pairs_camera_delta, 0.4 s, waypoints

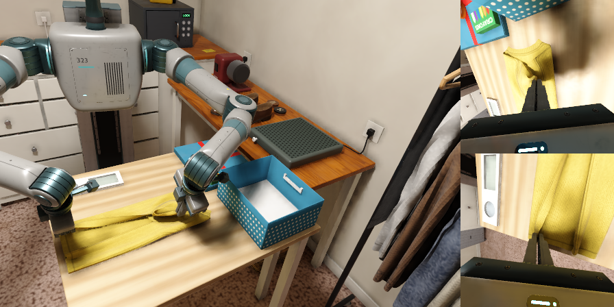R -475 215 900, -32 54 78, 44 81 -39, 5. L -155 180 984, -32 54 78, 44 81 -39, 2. Base. Camera 765, 12 -82 -56

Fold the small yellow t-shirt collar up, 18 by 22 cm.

R: position x=+0 y=+4 z=+2 rotation rx=+0.9 ry=-0.3 rz=+0.6 grip=-5 | L: position x=+0 y=+15 z=+6 rotation rx=+1.2 ry=-0.4 rz=+0.7 grip=-2 | base forward=+0 left=+0 turn_left=+0.0
